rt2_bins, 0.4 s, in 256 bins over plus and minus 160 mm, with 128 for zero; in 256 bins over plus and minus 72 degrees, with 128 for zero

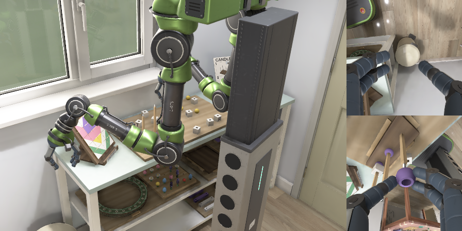R 464 -217 230, -20 27 -94, -84 -54 2, 20, tips 0 -18 144, 12 21 146, -12 18 146. L 386 451 250, 0 0 -100, 39 92 0, 43, tips 0 31 145, 12 -30 146, -12 -30 146. Base. Camera -581 1053 1075, 54 -68 -49, -78 -63 3

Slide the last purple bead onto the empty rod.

0 128 129 116 127 129 128 245 128 128 128 128 128 128 128 128 128 128 128 128 128 128 128 167 128 128 128 128 128 128 128 128 128 128 128 128
